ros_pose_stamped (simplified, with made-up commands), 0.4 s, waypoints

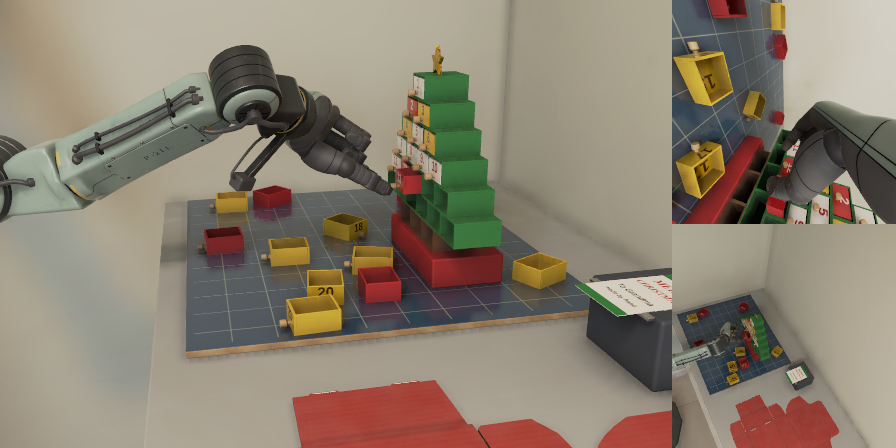R 723 -41 122, 82 -4 -57, 4 100 -1, 30, tips 19 23 148, 19 90 150, 8 53 89, -13 48 79. Base. Camera 461 -938 363, 22 93 -31, 97 -23 -1
pose: {position: {x: 0.7234, y: -0.0405, z: 0.1216}, orientation: {x: 0.016, y: 0.887, z: -0.012, w: 0.461}}
gripper: {position: 0.0297}
thumb: {thumb_x: 0.0193, thumb_y: 0.0226, thumb_z: 0.1484}
index: {index_x: 0.0195, index_y: 0.0900, index_z: 0.1501}
middle: {middle_x: 0.0082, middle_y: 0.0527, middle_z: 0.0890}
ring: {ring_x: -0.0133, ring_y: 0.0482, ring_z: 0.0793}
base: {forward: 0.0000, left: 0.0000, turn_left: 0.000}

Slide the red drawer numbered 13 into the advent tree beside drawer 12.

pose: {position: {x: 0.7476, y: -0.0404, z: 0.1234}, orientation: {x: 0.019, y: 0.888, z: -0.007, w: 0.460}}
thumb: {thumb_x: 0.0200, thumb_y: 0.0231, thumb_z: 0.1484}
index: {index_x: 0.0194, index_y: 0.0898, index_z: 0.1501}
middle: {middle_x: 0.0082, middle_y: 0.0529, middle_z: 0.0884}
ring: {ring_x: -0.0133, ring_y: 0.0484, ring_z: 0.0791}
